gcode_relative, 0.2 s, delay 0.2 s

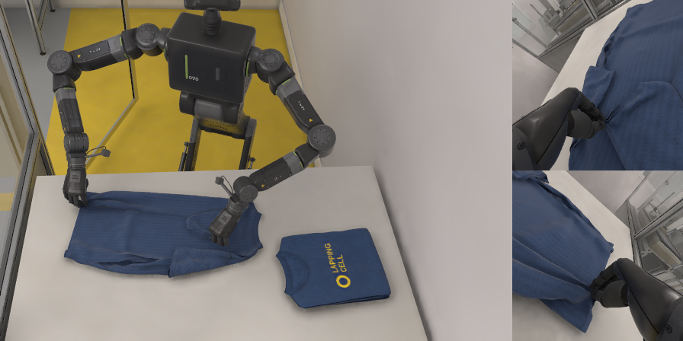R 498 -320 837, 3 1 -100, 96 26 3, 0, tips 14 42 124, 23 52 126, 2 52 126, -13 47 121, -27 49 110. L 509 188 841, 0 0 -100, -89 47 0, 0, tips 14 -40 125, 21 -50 125, 6 -45 124, -13 -47 121, -28 -49 109. Base. Camera 1545 453 2465, -64 -10 -76, -24 97 8

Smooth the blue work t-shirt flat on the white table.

T1 G91 G1 X4.0 Y-0.5 Z-3.4 A-0.3 B1.5 C0.0 S0.0
T2 G91 G1 X3.8 Y1.9 Z-4.1 A0.4 B1.0 C0.0 S0.3
